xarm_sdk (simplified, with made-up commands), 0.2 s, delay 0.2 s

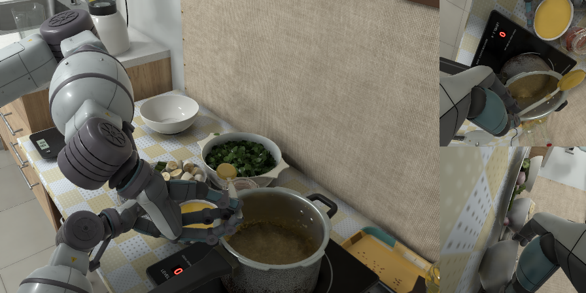R 675 423 62, 94 22 -28, -20 98 7, 113, tips 22 -11 153, 30 122 156, 6 123 155. L 810 237 268, 96 26 -12, 8 13 99, 0, tips 22 -47 153, 32 -64 155, 6 -65 154. Camera 871 -305 768, -12 82 -56, 99 15 0
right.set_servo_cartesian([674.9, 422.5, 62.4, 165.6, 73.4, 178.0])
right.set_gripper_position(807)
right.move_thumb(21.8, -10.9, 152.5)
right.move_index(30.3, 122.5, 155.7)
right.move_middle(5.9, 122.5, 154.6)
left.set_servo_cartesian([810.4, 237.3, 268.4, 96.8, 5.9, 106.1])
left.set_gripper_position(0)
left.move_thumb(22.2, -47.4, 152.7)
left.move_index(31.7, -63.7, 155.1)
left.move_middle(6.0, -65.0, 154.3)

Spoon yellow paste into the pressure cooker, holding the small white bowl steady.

right.set_servo_cartesian([675.2, 422.6, 62.2, 165.7, 73.4, 178.1])
right.set_gripper_position(699)
right.move_thumb(21.7, -4.4, 154.1)
right.move_index(30.1, 123.5, 154.9)
right.move_middle(5.8, 122.0, 154.6)
left.set_servo_cartesian([882.7, 190.7, 282.8, 96.2, 19.3, 105.8])
left.set_gripper_position(3)
left.move_thumb(23.5, -67.2, 144.9)
left.move_index(29.3, -48.8, 148.9)
left.move_middle(6.3, -60.8, 152.2)
